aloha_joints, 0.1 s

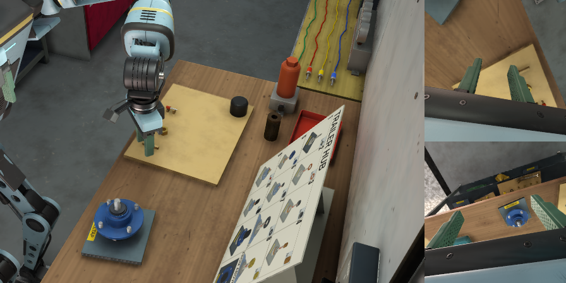R joints 150 43 -79 127 -47 100 -88, 286 -156 331, 0 0 -100, 0 100 0, 110. L joints 134 25 -111 102 104 -74 120, 479 90 115, 1 0 -100, -74 68 -1, 43. Torso joints 424. Base. Camera 889 -693 992, -21 68 -70, 93 36 7
[2.338, 0.428, -1.940, 1.784, 1.820, -1.293, 2.094, 0.39, 2.623, 0.743, -1.371, 2.223, -0.822, 1.746, -1.544, 1.00, 0.424, 0.000, 0.000, 0.000]

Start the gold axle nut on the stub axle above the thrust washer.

[2.347, 0.568, -1.983, 1.882, 1.779, -1.280, 2.079, 0.37, 2.625, 0.741, -1.370, 2.222, -0.821, 1.747, -1.543, 1.00, 0.423, 0.000, 0.000, 0.000]
